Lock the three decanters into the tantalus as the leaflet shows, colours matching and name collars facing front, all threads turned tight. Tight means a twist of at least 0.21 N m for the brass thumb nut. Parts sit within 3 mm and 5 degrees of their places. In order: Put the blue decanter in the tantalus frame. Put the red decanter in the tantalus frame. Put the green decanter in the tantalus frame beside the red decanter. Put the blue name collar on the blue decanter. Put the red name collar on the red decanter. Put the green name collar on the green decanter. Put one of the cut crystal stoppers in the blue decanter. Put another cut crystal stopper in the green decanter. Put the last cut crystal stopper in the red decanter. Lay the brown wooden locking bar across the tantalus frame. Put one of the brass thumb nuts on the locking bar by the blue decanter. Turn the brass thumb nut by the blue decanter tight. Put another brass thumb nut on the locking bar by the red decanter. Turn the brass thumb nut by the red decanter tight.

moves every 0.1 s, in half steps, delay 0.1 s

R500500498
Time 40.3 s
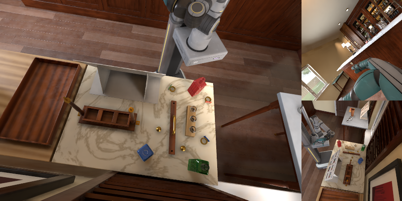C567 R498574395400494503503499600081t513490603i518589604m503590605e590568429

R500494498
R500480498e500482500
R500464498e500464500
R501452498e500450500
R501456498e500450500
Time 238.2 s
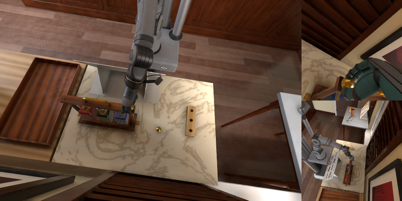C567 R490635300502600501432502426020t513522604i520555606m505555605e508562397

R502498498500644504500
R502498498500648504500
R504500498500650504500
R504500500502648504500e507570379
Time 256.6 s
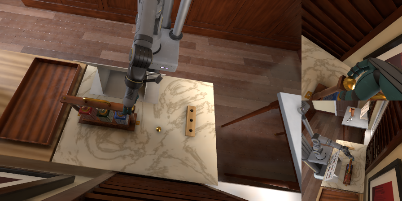C567 R491636301500600502477502403036t512515604i520564606m505564605e507561399

R494496496498404500500
R496498496498392498500
R498496494498374498500
R500496494498358496500
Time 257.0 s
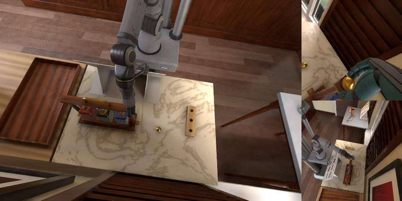C567 R491636301498600502535502406036t512515604i520564606m505564605e502562395

R500496494496350496500
R500496498498360494500
R498498500498378496500
R496500502500412496500
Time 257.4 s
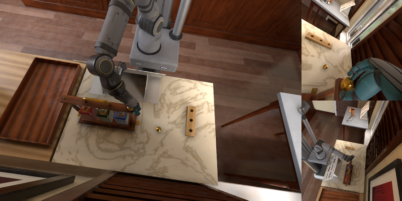C567 R491635300499600500585501447036t512515604i520564606m505564605e492569383

R498500500500448498500
hold
hold
hold
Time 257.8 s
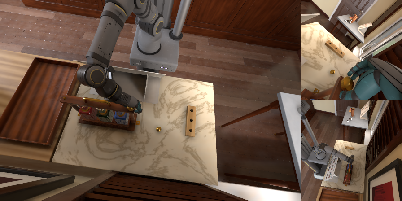C567 R491635300500600499595500468036t512515604i520564606m505564605e489573379

hold
R498500500500502500500t500504500i500495499m500497500
R498500500500504500500t500505500i500494499m500496500
R498500500500506500500t500505500m500496500
R500500500500508500500t500504500i500496500m500496500
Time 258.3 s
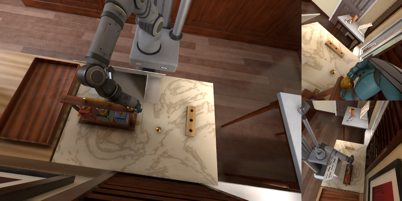C567 R491635300500600500594500466027t512519604i520558605m505560605e489573379

R500500500500508500500t500499500i500497500m500496500
R500500500500508500500i500497500m500496500
R500498500500508500500i500496500m500496500
R500498500500512500500m500496500
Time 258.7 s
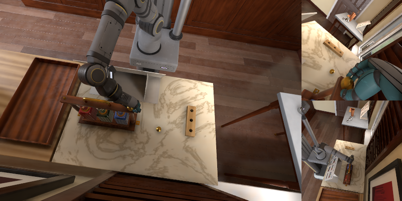C567 R491636300500600500593500463025t512518604i520556605m505556605e489572380

R498498500500530500500i500502500m500498500
R498500500500556500500t501506499i500499499
R498500500500590500500t501511498i500497499m500497498
R500500502500618500500
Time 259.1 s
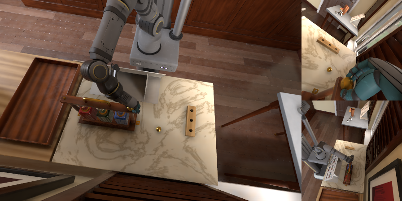C567 R491636300500600500581500441022t512520604i520555605m505555605e492568384

R500500502500634500500i499495499m500496498
R500500502500640500500t502510498
R500498502500630500500t503511498i499495499m500495499
R500498502498616500500t504512497i499494498m500494498
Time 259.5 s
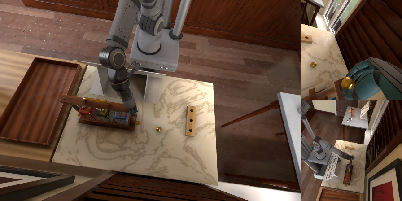C567 R491636300500600502514502401021t511522604i520555605m505556605e503562395

R500498500498604500500m500493498
R502498500498600500500t504510498i499493498
R502498500498600500500i499492498
R502498500498604502500
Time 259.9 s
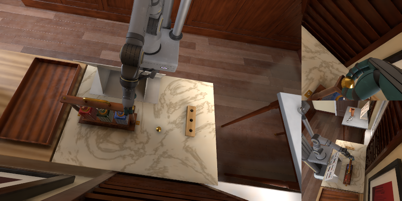C567 R491636301501600501461502408021t512523604i521556605m506556605e507561398

R502498498498616502500
R502498498498630504500
R502498498498640504500
R500498498500644506500
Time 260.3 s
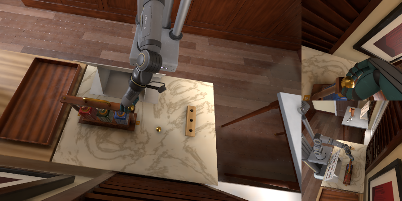C567 R491636301502600500417502444021t512522604i521555605m506556605e510563391

R502498498500646504500
R502500498500646504500e514564383
R502500498500646502500
R502500498502642502500
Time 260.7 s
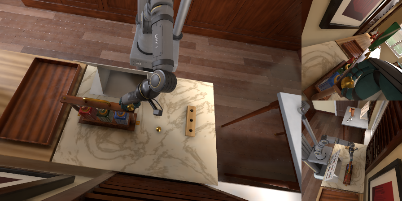C567 R490636300501600499402501519021t512522604i521555605m506555605e512571375

R502500500502628502500
R502500500502604502500
R502500500502568500500
hold
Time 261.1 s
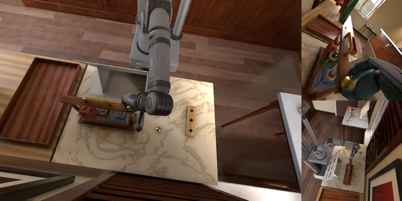C567 R491636301500600499430500571021t512522604i521555605m506555605e512583362

hold
hold
R500498498502502500500
hold
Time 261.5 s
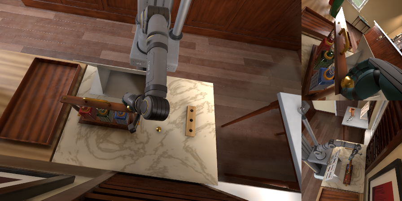C567 R491636301500600500435500576021t512522604i521555605m506555605e511584361

hold
Rt504511497
R500500500
hold
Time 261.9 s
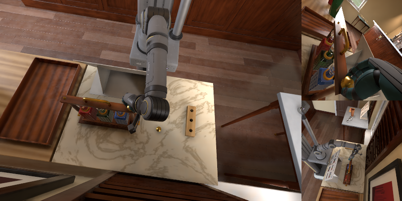C567 R491636301500600500435500576021t513522604i521555605m506555605e511585361

hold
hold
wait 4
R500500498500498500500t501510498i498493498
R500498498500492500500t501504499i499497499m500497499
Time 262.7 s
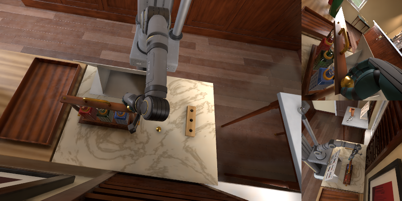C567 R491636301500600500435500576021t514522604i521555605m506555605e511584361

R500498498500470500500t500499500i501500500m500501500
R500498498500444500500i500501500
R500498498500410500500t500498500i500501500m500502500
R500500498500384500500t500498500i500502500m500502500
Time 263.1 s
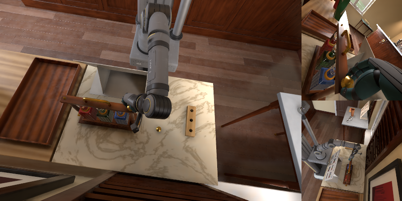C567 R491636300500600499423500564024t513521604i521557605m505557605e513579365

R500498498500366500500t500496500i500504500m500503500
R500498500500360500500t500496500i500506500m500506499
R500498502500356500500i499504500m500506499
R500500502500356502500m500503500
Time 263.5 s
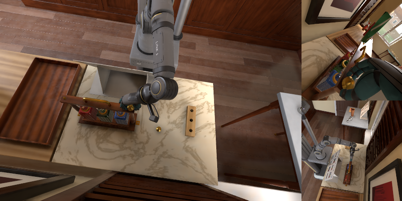C567 R491636300501600500400501500032t513517604i521562605m505562605e512567381

R500500502500356502500
R500500502500358500500t499499500
R500498502500370500500
R498498500498384500500
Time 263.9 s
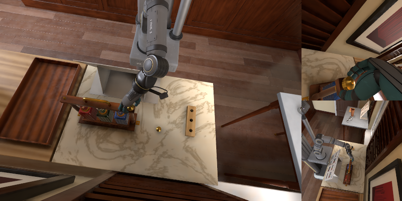C567 R491636301500600501429501430035t513516604i520563605m505564605e509562395

R496496498496396500500
R494498496498402498500
R494496496498404498500
R496498494498402498500
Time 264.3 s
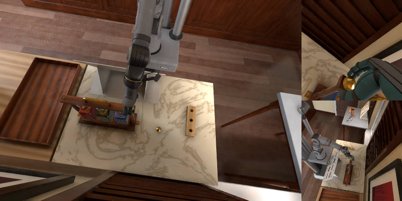C567 R491636301499600502479501402035t512515604i520563605m505564605e506561398

R498496494498388498500
R500496494498374496500
R500496494498362496500
R500496494498362494500
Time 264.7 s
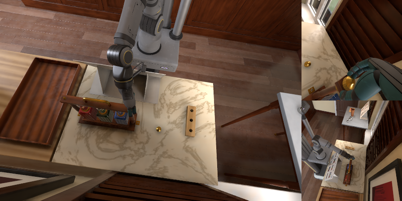C567 R491636301498600502545502411035t512515604i520563605m505564605e500563392

R500496496498374494500
R498498498498396494500
R498500500500432496500
hold
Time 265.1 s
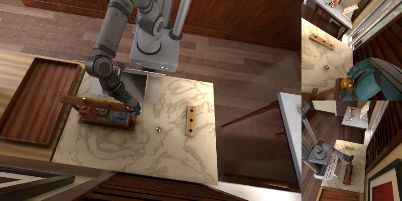C567 R491636300500600500588500452035t512515604i520563605m505564605e491570382

hold
hold
hold
Rm500499500
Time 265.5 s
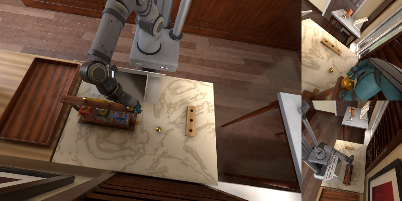C567 R491636300500600500591500458035t512515604i520563605m505563605e490571381

R500498500500502500500t500505500i500495500m500495500
R500498500500504500500m500495500
R500498500500506500500i500495500m500495500
R498500500500506500500t500501500i500495500m500495500
R500500500500508500500t500498500i500495500m500495500
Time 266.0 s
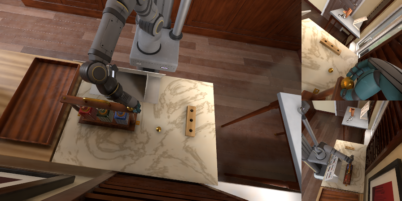C567 R491636300500600500589500455026t512519604i520557605m505557605e490571381

R500500500500508500500i500495500m500495500
R500500500500508500500t500501500i500499500m500499500
R498500500500510500500t501507499i499498499m500498499
R498500500500530500500t501513498i499495499m500496498
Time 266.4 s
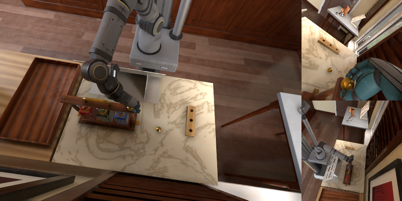C567 R491636300500600500587500451023t512519604i520555605m505555606e491570382

R498498500500556500500t501514497i499494498m500494497
R500498500500590500500i499493498
R498500500500616500500t501514497i499492498m499492497
R498500500500630500500t502509498i499495499m499494498
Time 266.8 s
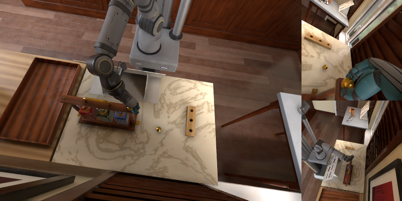C567 R491636300500600501555501417021t511520604i520553605m505555605e497565389

R498500500500630500500t502511498
R498500502498622500500t503512497i499494498m500493498
R498500502498612500500t502513497i499493498m500492497
R498498502498604500500m500491497
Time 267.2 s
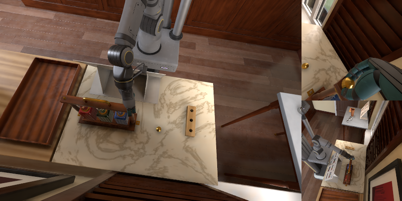C567 R491636300500600501500501400021t512521604i520555606m506556605e505561397

R500500500498600500500i499491497
R500500500498602502500
R500500500500608502500
R498498500500620504500
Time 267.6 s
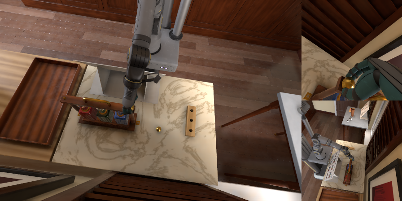C567 R491636300502600501448502414021t511522604i521554605m506556606e508561397

R498498500500632504500
R498498500500640504500
R500498502500644504500t504512497i498492498
R500498502500646504500
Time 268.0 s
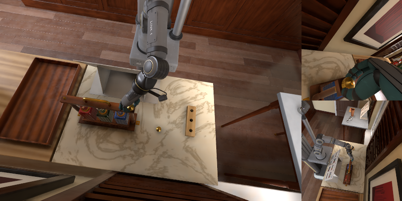C567 R490636300502600499402502478021t512521604i520554605m506555606e511565386

R502500502502646504500e514570385
R502500502502646502500
R504500500502644502500
R504500500502628500500
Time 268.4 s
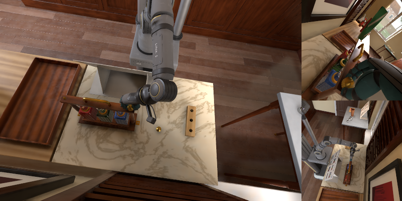C567 R490636300500600498415501553021t512521604i520554606m506555606e513576369

R504500500504608500500
R504500500504572500500
hold
hold
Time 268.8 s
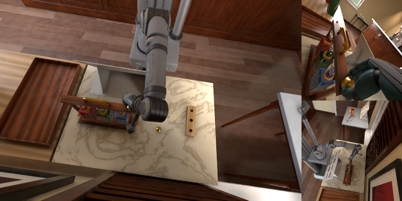C567 R490636300499600500441500581021t513522604i520555606m506556606e511587359

hold
hold
hold
R500500500500500500500t501511497
hold
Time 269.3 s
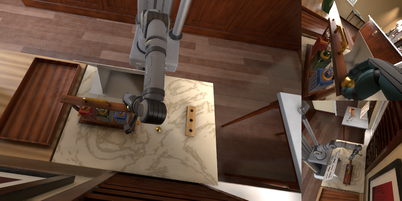C567 R490636300499600500443500582021t513522604i520555606m506556606e511587359

hold
hold
R500500500500500500500
hold
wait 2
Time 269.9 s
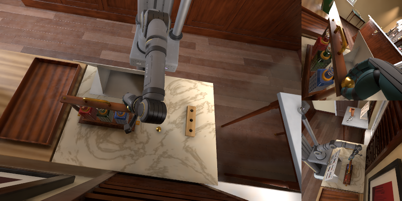C567 R490636300499600499443500582021t513521604i520554606m506555606e511587359

R502498498502496498500t500509498i499494498m499494497
R504498498502490498500t500503500i500498500m500498500
R504498498502468498500t500499500i500501500m500501500
R504500500502442498500t500498500i500501500m500501500
R502500500502406498500t500498500i500501500m500501500
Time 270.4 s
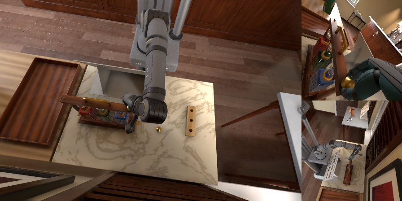C567 R490636300499600499437500577024t513520604i520557606m506557606e512584361

R500500500502380500500t500497500i500501500m500502500
R500498500502360500500t500494500i499507499m500507499
R500498500500354500500t500496500m500507499
R500498502500350500500t500498500i500505499m500504499
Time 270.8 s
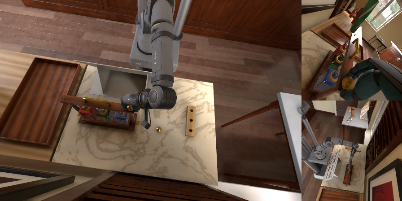C567 R491636300500600500401500517035t513515604i520562605m505563605e513571375

R500498502500350500500i500501500
R502498502500350502500m500499500
R502500502500354500500
R500500502500366500500
